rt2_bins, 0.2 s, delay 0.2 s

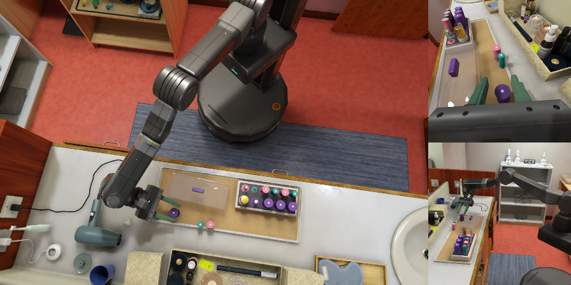R 708 318 82, -38 75 -54, 89 45 0, 42. Camera 621 437 1073, -18 -21 -96, -74 67 0

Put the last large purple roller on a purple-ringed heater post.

0 128 128 128 129 129 128 157
